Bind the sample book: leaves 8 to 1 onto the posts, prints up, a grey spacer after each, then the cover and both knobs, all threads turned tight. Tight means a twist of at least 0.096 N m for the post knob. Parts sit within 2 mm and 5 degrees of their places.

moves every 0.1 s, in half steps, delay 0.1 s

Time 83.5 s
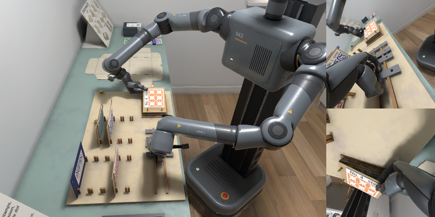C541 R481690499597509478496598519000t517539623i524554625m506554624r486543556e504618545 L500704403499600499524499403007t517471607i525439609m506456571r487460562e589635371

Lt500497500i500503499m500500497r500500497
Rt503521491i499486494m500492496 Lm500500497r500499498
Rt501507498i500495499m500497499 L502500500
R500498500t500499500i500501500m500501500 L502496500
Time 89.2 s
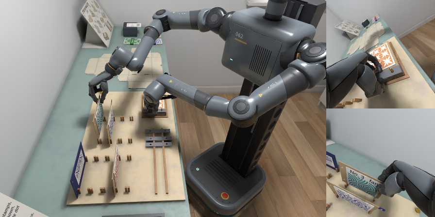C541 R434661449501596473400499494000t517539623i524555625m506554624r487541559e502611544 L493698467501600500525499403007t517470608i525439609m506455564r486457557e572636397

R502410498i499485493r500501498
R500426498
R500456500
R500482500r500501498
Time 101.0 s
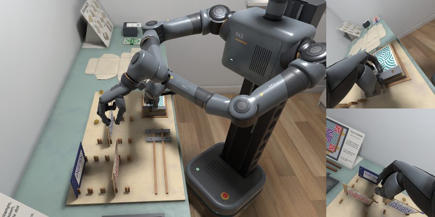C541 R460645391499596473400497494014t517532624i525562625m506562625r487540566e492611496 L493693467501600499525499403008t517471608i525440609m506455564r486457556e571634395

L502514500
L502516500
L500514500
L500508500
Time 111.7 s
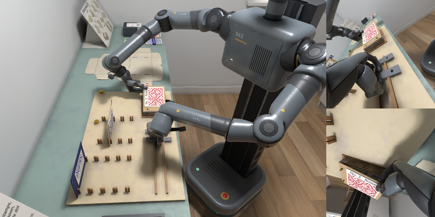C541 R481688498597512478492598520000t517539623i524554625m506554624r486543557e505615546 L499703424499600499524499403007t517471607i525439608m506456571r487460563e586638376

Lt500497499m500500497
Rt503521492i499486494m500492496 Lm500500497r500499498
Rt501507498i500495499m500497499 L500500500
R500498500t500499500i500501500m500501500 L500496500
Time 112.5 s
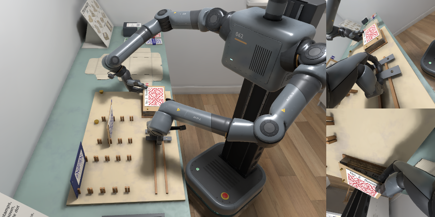C541 R481687499597512478492598520004t517536623i524557626m506556624r486543557e505614548 L499700424499600499524500403007t517471607i525439609m506456567r487458559e586637375

R510492550i501506499m500506500r500499505 L500460502
R506494564i500504499r500497507 L501460508
R500492561497502504500r500498507 L498466522t501494498m500500498r500500499
R498484548494504509500 L493474539e483488507
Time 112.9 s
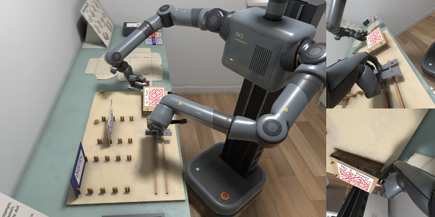C541 R482685510597512478492598520014t517532624i525563625m506562624r487540563e508608553 L499692426499600499524500403007t517471608i525440609m506455565r487458558e586634373

R498472526489506518500i500499500r500500503 L490484561500500498500e474492520
R495462503484508526500 L489492577e470498532
R487456480481510529500 L490498586t502496498i500503498m500500501
R480456462481512529500 L490498587
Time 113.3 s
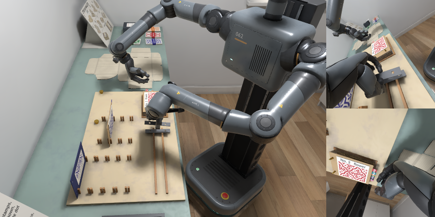C541 R481679514592525471478597511014t517531624i525562625m506563624r487540566e513594559 L497689440500600499524499403006t516470608i525440609m506455563r486458557e580633380

R475458453481512529500 L488500587500500498500m500500502r500500501
R472458451481510529500 L488500585
R470468448481510529500 L489504577
R472480449481512529500 L492504563500498500500
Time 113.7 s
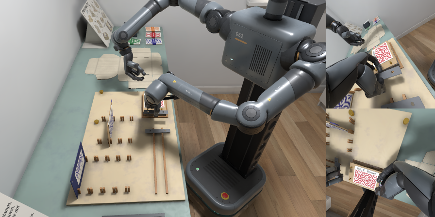C541 R475671503582540460456590500014t517531624i525562625m506563624r487540567e516583560 L495689459501600499524499403006t517470608i525440609m506455565r487458558e573634391

R474488449481512529500 L495506540
R474494449481512531500 L499508520
R472498449481512531500 L499506508
R472500451481512529500
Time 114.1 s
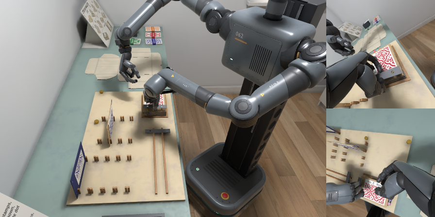C541 R468669491568550447437577492014t517531624i525562625m506563624r487540567e518579560 L494690467501600499525499403006t517470608i525440609m506455565r487458558e571634395

R474500451479512529500
R474500449479512531500
R474500449481510531500
R474500449481510529500
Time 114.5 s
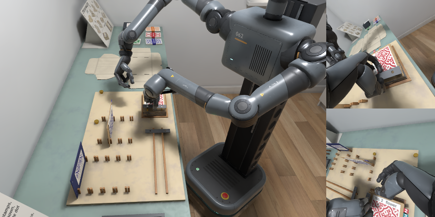C541 R461669480551555434420559487014t517531624i525562625m506563624r487540567e517580560 L494690467501600499525499403006t517471608i525440609m506455565r487458558e571634395

R474502449481512529500
R475504453481512529500
R483502467487508520500
R491500480492506511500 Lt501494498i500505499
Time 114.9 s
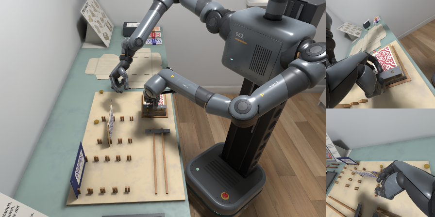C541 R455669469534555424409539486014t517531624i525562625m506563624r487540567e516585560 L494690467501600499525499403007t517471608i525440609m506455565r487458558e571634395

R494500487495504507500
R493502491495504507500 Li500505498m500500499r500500499
R493504493497504508500
R496500489495502505500e493500493
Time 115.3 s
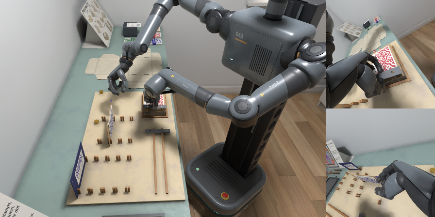C541 R453669466528554420406532488014t517531624i525562625m506563624r487540567e515586560 L494690467501600499525499403007t517471608i525440610m506455565r486458557e571634395

R496498485495500505500e488492488 Le500500498
R494500487495502505500e485488483 Le500498498
R494500489497502508500e485484481 Le500498498
R491500482494506513500e482488477
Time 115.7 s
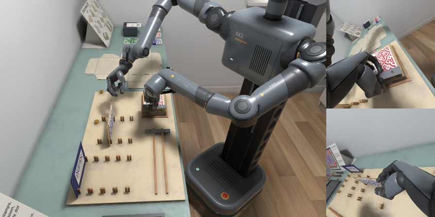C541 R452669463526551418405528487014t517531624i525562625m506563624r487540567e512584557 L494690467501600499525499403007t517471608i525440610m506455564r486458557e571633395

R481500466488510522500e474502471
R477500454483510528500e470522473
R477504456483510528500e472534475
R483504467484510522500
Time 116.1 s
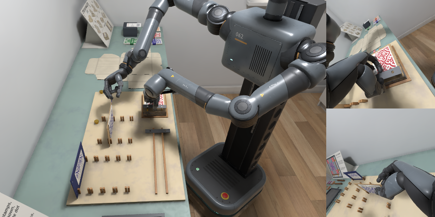C541 R447669455513546412401510491014t517531624i525562625m506563624r487540567e506588551 L494690467501600499525499403007t517471608i525440610m506455564r486458557e571634395

R491502482489506514500
R497498493494502509500
hold
hold
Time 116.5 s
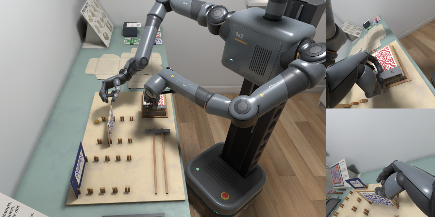C541 R445669451505542409400499494014t517531624i525562625m506563624r487540567e505591549 L494690467501600499525499403007t517471608i525440610m506455564r486458557e571634395

hold
R500508498500502502500 L500504500500496498500
R503518496499502504500 L500506500501494496500
R505536497499502506500 L500506498500494498500
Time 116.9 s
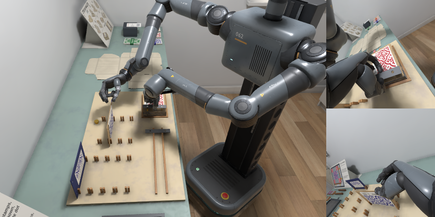C541 R445670451504541409400498495014t517531624i525562625m506563624r487540567e504592549 L494691467502600500527499404007t517471608i525440610m506455564r486458557e571634395

R503550496499504506500 L500506498
R502558498 L500510500
R502556498t500503500i500497500m500498500 L500510500
R500542500t500505500i499494500m500495500 L500510500
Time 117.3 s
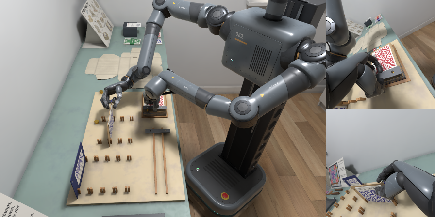C541 R446681451501541409400495497014t517531624i525562625m506563624r487540567e501600545 L494693467502600500529499404007t517471608i525440610m506455564r486458557e572635395

R500526500t500505500 L500510500
R500510500t500505500i499494500m500495500 L502510502
R502502500t500505500i499494500m500495500 L502508502
Rt500501500i500498500m500495500
